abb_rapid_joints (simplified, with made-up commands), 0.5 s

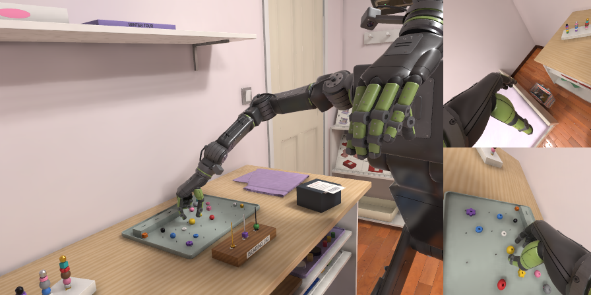R joints 43 77 -68 93 45 -40 55, 473 -484 42, 0 0 -100, 95 -30 0, 18, tips 15 24 125, 15 70 125, 6 44 74, -10 40 66, -21 39 60. L joints 81 42 -41 105 60 -110 43, 509 227 403, 0 0 -100, -100 0 0, 96, tips 15 12 123, 21 -106 124, 4 -106 125, -13 -107 122, -28 -104 102. Torso joints 442. Base. Camera 934 502 511, -51 -83 -22, -84 53 -7
T_ROB_R: MoveAbsJ [42.8,76.9,-68.1,93.4,45.4,-39.6,55.1], v10, fine, tool0;
T_ROB_R: g_MoveTo 17.6;
T_ROB_R: Set_thumb [15.2,24.2,124.7];
T_ROB_R: Set_index [14.9,69.9,125.3];
T_ROB_R: Set_middle [6.4,43.8,73.9];
T_ROB_R: Set_ring [-9.7,40.4,66.0];
T_ROB_R: Set_little [-21.4,38.9,59.7];
T_ROB_L: MoveAbsJ [80.9,41.7,-40.7,104.7,60.2,-110.0,43.0], v10, fine, tool0;
T_ROB_L: g_MoveTo 96.0;
T_ROB_L: Set_thumb [15.0,12.0,123.1];
T_ROB_L: Set_index [21.1,-105.6,124.2];
T_ROB_L: Set_middle [4.0,-106.2,125.3];
T_ROB_L: Set_ring [-12.6,-106.9,121.5];
T_ROB_L: Set_little [-28.2,-104.4,102.2];
Set_torso [442.0];
Set_base [0.0,0.0,0.0];

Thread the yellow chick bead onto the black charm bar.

T_ROB_R: MoveAbsJ [41.0,75.2,-68.5,91.3,43.0,-37.6,56.7], v40, fine, tool0;
T_ROB_R: Set_thumb [15.1,24.0,124.3];
T_ROB_R: Set_index [14.8,69.4,125.3];
T_ROB_R: Set_middle [6.4,44.0,74.1];
T_ROB_R: Set_ring [-9.7,40.4,65.9];
T_ROB_R: Set_little [-21.1,39.0,59.2];
